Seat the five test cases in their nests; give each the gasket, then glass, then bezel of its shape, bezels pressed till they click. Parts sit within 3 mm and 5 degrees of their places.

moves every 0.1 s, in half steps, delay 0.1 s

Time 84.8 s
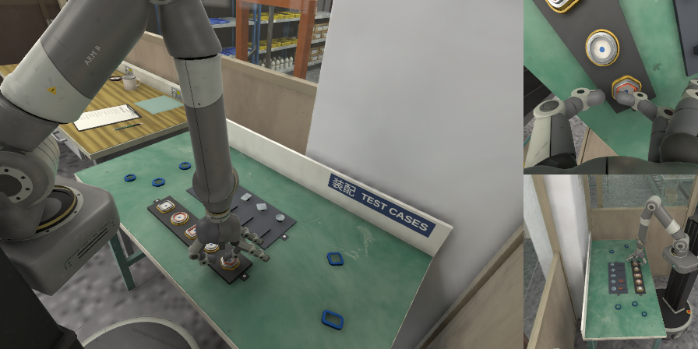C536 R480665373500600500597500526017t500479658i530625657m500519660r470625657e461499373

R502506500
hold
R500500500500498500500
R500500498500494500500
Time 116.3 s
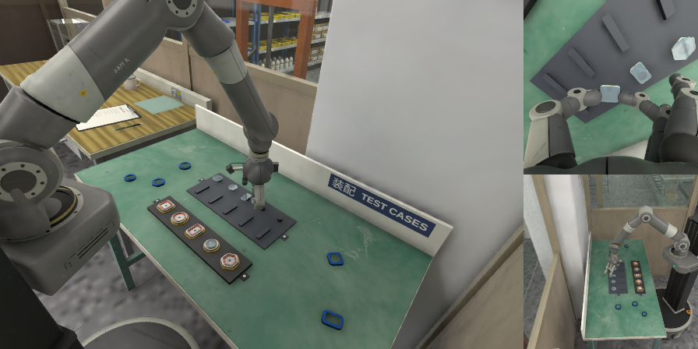C536 R502658433500600500489500599025t500474658i530604672m500521660r470606671e456509397

R400496496498532500500
R398500496498534502500
R398500498500534502500
R398500496500534500500
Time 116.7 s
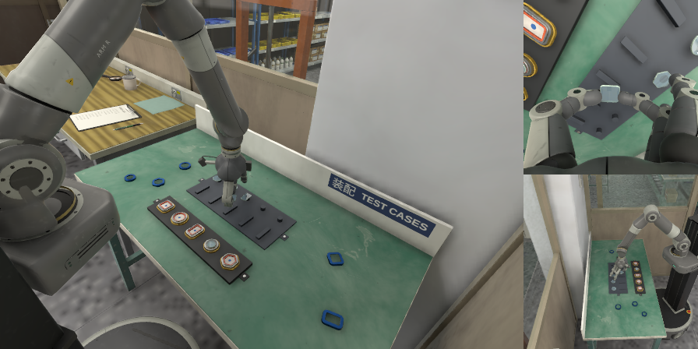C536 R480657432500600500513500599025t500474658i530603672m500521660r470606671e443501400

R398500496498532500500
R396500499498532502500
R398500496500534502500
R398502496500534500500
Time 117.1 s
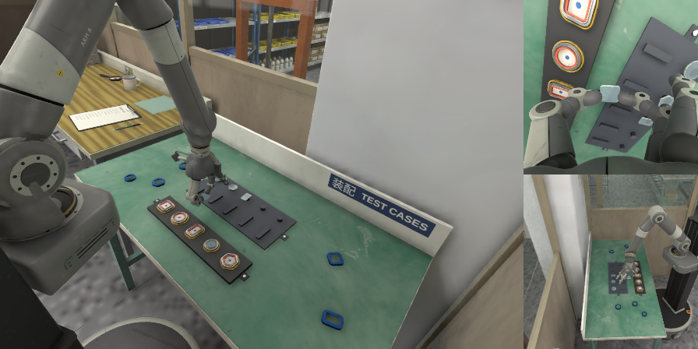C536 R457657431500600500539500592025t500474658i530603672m500521660r470606671e429497403

R398504496498532500500
R408510498498530502500
R424516498500526502500
R446520496500518502500
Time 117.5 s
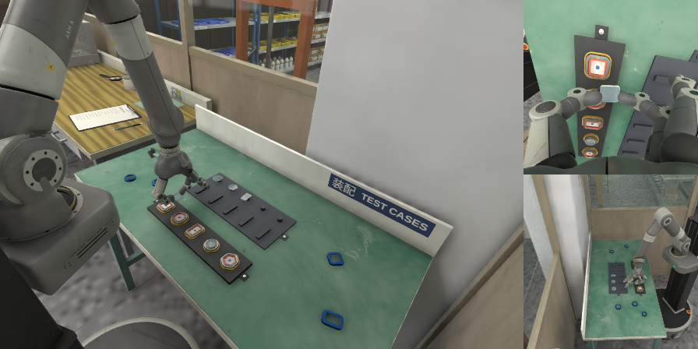C536 R433658430500600499563500578025t500474658i530603672m500521660r470606671e413495407

R467518498500510500500
R486512501
R496504501
hold
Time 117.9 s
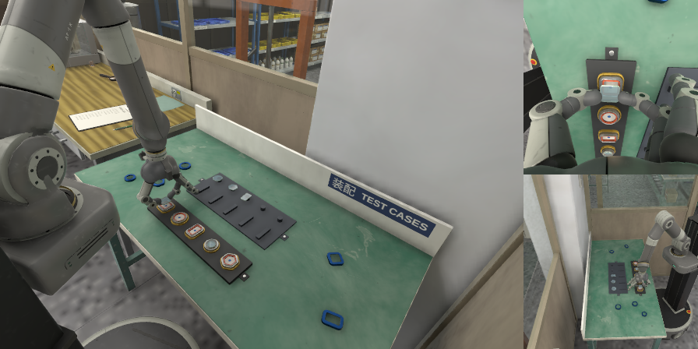C536 R427662430500600499568500573025t500474658i530603672m500521660r470606671e411497409

hold
R500506502
R502512502
R502516500
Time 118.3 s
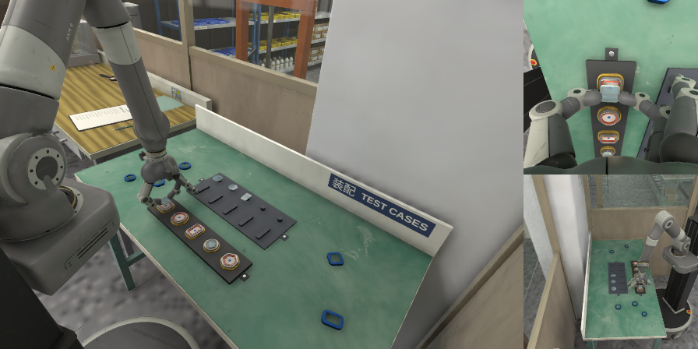C536 R427662430500600500568500573025t500474658i530603672m500521660r470606671e412497409

R500516500t500502499m500497499r500505497
R500510500t500501500m500499500r500502499
R500504500t500499500m500501500r500501500
Rt500497500m500502500r500499501
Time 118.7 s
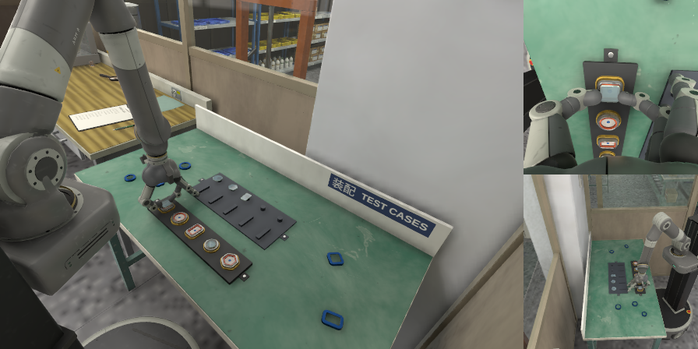C536 R427665430500600499568500573025t500474658i530603672m500522660r470608671e414500412

R500502500t500496500m500504500
R500502500500502500500t500498500i500509495m500504500r500507495
Ri500514491r500513491
Ri500513491m500502500r500511492
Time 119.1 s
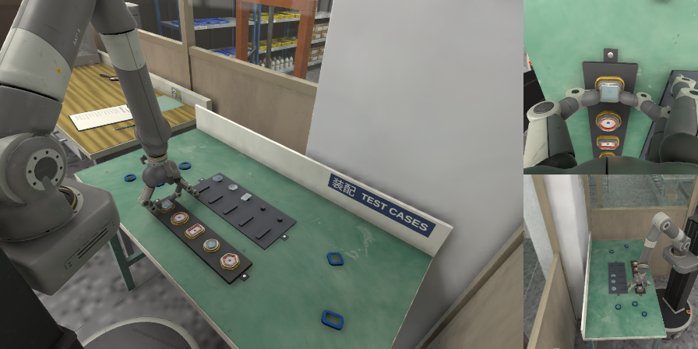C536 R427666430500600500568500573030t500471658i530605671m500525660r470607671e414500412

Rr500507494
R500498500t500497500i500506495m500504500r500505496
R500492500i500506495r500505496
R502484502i500506496r500505496
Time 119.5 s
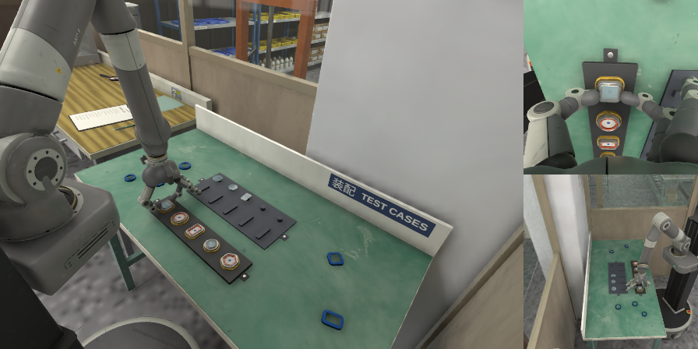C536 R427665430500600500569500573033t500471658i530618662m500527660r470616664e414500412

R510472510500504500500i500504497r500505495
R522464522500508500500i500502498r500504496e473482485
R538468540500516500500i500501499r500504496e477494496
R553476557500522500500e487506508
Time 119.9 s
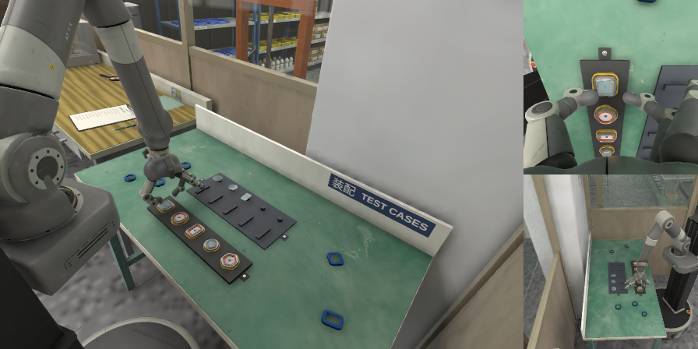C536 R430659434500600500572500569038t500468658i530623658m500530660r470620661e410496409

R563490568500526500500e496522523
R566498571500528500500
R568500571500528500500
R568500573500528498500
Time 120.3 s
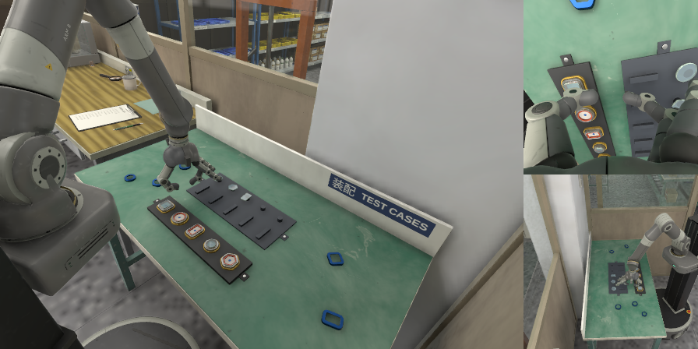C536 R442657447499600500583501555039t500468658i530625657m500530660r470620661e409501413

R568502573502528498500
R566504571502526500500
R560512562502524500500
R551520554502522500500
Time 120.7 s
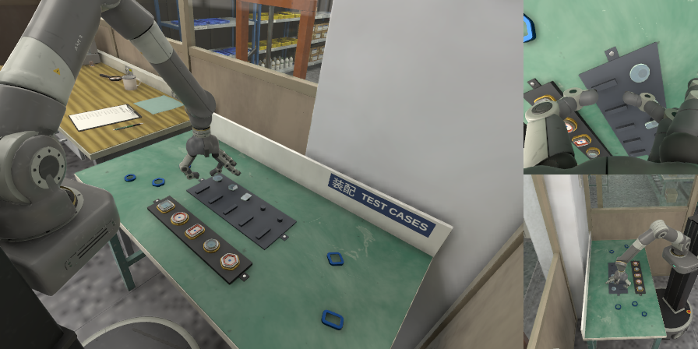C536 R457657463500600499593501536039t500468658i530625657m500530660r470621661e412511422

R535524538502516498500
R520524523502508498500
R510514510502504500500
hold
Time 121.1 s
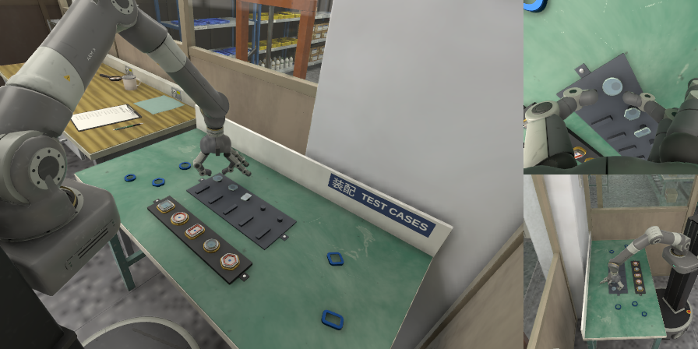C536 R466662472500600499597500524039t500468658i530625657m500530660r470621661e415521428

hold
R498500498
hold
hold
